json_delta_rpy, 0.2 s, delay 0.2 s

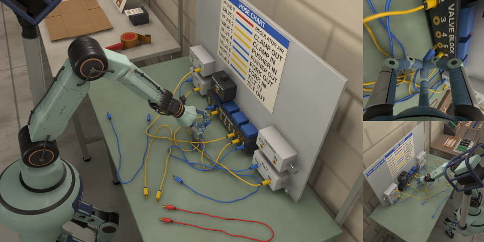R 553 218 75, 68 15 -72, 68 -51 53, 0, tips 0 -9 133, 6 3 131, -7 6 133. Base. Camera 447 -811 1105, 1 72 -70, 100 -2 0

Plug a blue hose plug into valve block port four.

{"arm": {"position": {"x": 13.5, "y": 9.5, "z": -11.7}, "rotation": {"roll": 0.4, "pitch": -0.7, "yaw": -0.9}}}
